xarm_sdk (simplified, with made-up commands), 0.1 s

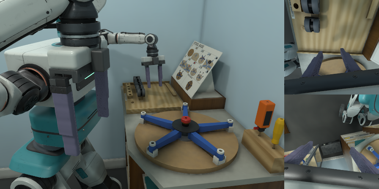R 300 -330 1123, 0 0 -100, 0 100 0, 128. L 303 482 920, 13 -17 -98, 84 54 1, 60. Base. Camera 481 -667 1350, -20 90 -39, 98 22 0
right.set_servo_cartesian([299.7, -330.4, 1122.5, 179.9, 0.0, 180.0])
right.set_gripper_position(850)
left.set_servo_cartesian([302.7, 481.7, 919.9, 179.3, 12.3, 122.6])
left.set_gripper_position(399)
base.move(0.0, 0.0, 0.0)

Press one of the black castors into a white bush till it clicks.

right.set_servo_cartesian([299.9, -330.4, 1122.4, 180.0, 0.0, 180.0])
left.set_servo_cartesian([251.5, 511.1, 917.1, 179.7, 11.9, 115.2])
base.move(-0.1, -0.1, 0.0)
